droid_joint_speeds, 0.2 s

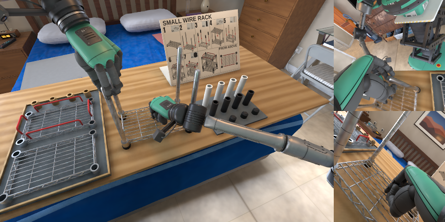R joints 65 28 -83 99 -159 35 -134, 525 99 233, 28 28 -92, 64 66 40, 0, tips 21 44 80, 17 50 125, 6 44 74, -10 40 66, -22 38 60. L joints 127 57 -112 98 142 -87 -84, 420 187 446, 0 1 -100, 52 85 1, 17, tips 16 -31 124, 25 -64 126, 6 -62 124, -10 -43 56, -22 -42 51. Torso joints 233. Base. Head 6 39. Camera 142 8 684, 68 8 -73, 10 -100 -1

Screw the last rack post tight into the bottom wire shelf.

[0.00, 0.00, 0.00, 0.00, 0.00, 0.00, 0.00, 1.00, 0.000, 0.000, 0.000, 0.000, 0.000, 0.000, 0.000, 0.000, 0.000, 0.000, 0.000, 0.000, 0.000, 0.000, 0.000, 0.34, 0.71, -0.15, 0.80, -0.61, 1.05, 1.94, 0.79, -0.005, 0.005, -0.001, -0.005, -0.010, 0.000, 0.000, -0.007, 0.005, 0.000, 0.011, 0.021, -0.002, 0.010, 0.020, 0.000, 0.000, 0.000, 0.00, 0.00, 0.00]
